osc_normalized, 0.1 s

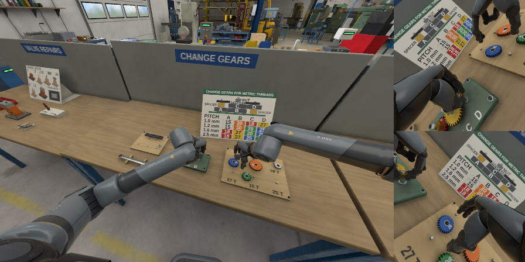R 541 -152 73, 1 0 -100, 99 15 1, 72, tips 17 2 124, 28 91 125, 6 91 125, -13 40 66. L 549 49 59, -1 1 -100, -89 46 1, 10, tips 17 -33 123, 24 -57 124, 6 -62 125, -14 -43 57. Base. Head 7 42. Camera 133 10 601, 74 9 -67, 12 -99 0

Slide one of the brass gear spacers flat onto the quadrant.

[0.000, 0.000, 0.000, 0.000, 0.000, 0.000, -0.51, 0.000, 0.000, 0.000, 0.000, 0.000, 0.000, 0.000, 0.000, 0.000, 0.000, 0.000, 0.000, 0.000, 0.000, -0.014, 0.000, 0.000, 0.000, 1.00, 0.000, 0.000, 0.000, 0.000, 0.000, 0.000, 0.000, 0.000, 0.000, 0.000, 0.000, 0.000, 0.000, 0.000, 0.000, 0.000, 0.000]
